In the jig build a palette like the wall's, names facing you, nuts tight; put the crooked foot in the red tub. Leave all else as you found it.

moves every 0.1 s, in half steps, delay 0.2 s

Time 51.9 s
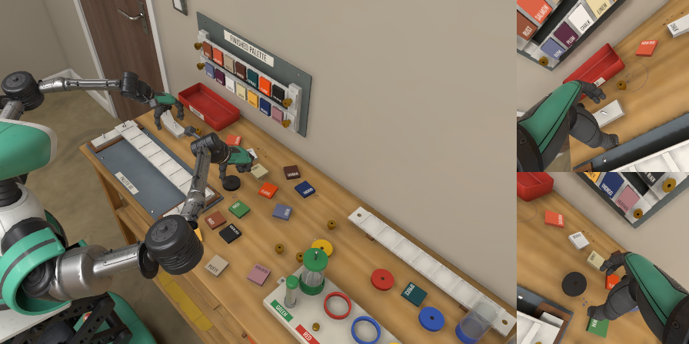C547 R483740471499600500573501568071t515504625i524590626m506590625r490541566l479539559e456683370 L422741536500600500427499432071t515496625i524410626m507410625r490459565l479461559e318696518

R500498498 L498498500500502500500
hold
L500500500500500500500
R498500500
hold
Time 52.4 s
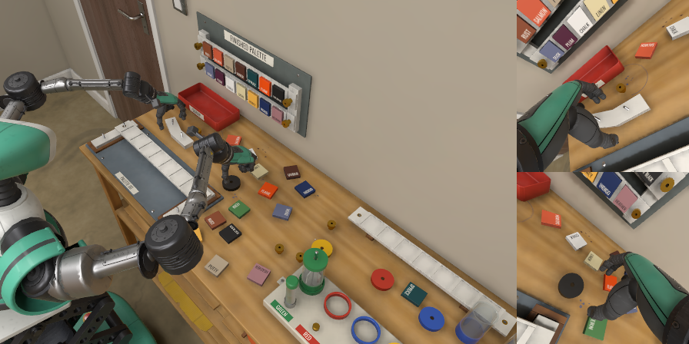C547 R483740471500600500573500568071t515504625i524590626m506590625r490541566l479539559e456683369 L422741536500600500426500432071t515496625i524410626m507410625r490459565l479461559e318696518

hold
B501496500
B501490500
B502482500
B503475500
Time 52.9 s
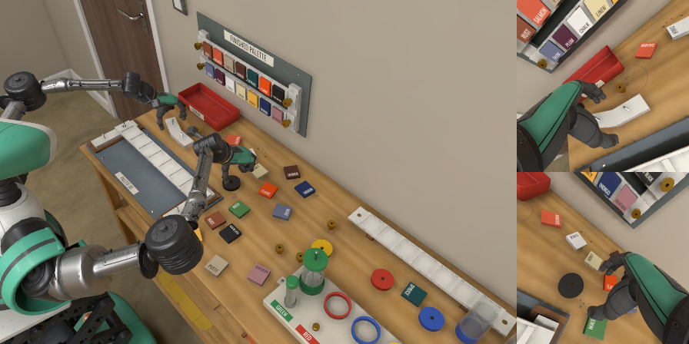C547 R484740470500600500573500568071t515504625i524590626m506590625r490541566l479539559e457683368 L423741535500600500427500432071t515496625i524410626m507410625r490459565l479461559e319696517

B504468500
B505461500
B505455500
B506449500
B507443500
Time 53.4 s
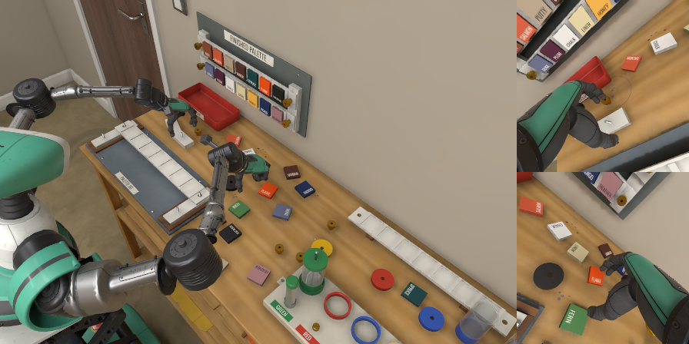C547 R497740459500600500574500568071t515504625i524590626m506590625r490541566l479539559e470683357 L436741524500600500427500432071t515496625i524410626m507410625r490459565l479461559e333696505

B508438500
B508434500
B508431500
B509428500
B509426500
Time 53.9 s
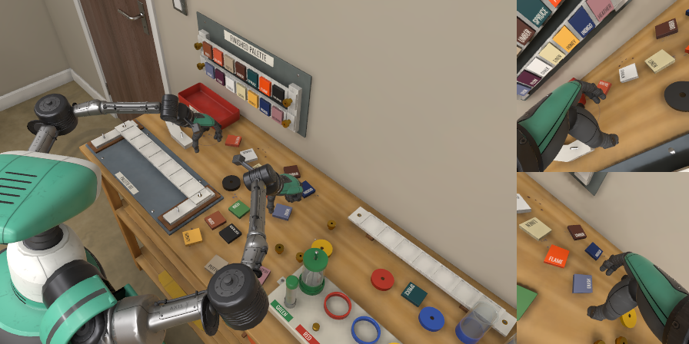C547 R522740438500600500574500568071t515504625i524590626m506590625r490541566l479539559e495683336 L461741503500600500427500432071t515496625i524410626m507410625r490459565l479461559e357696484

B509425500
B509424500
B510424500
B509425500
B509427500
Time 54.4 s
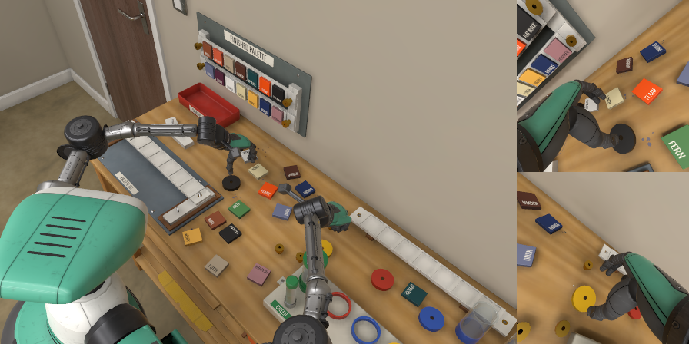C547 R551740412500600500574500568071t515504625i524590626m506590625r490541566l479539559e525683311 L490741477500600500427500432071t515496625i524410626m507410625r490459565l479461559e387696459

B509429500
B509432500
B508436500
B507440500
B506445500
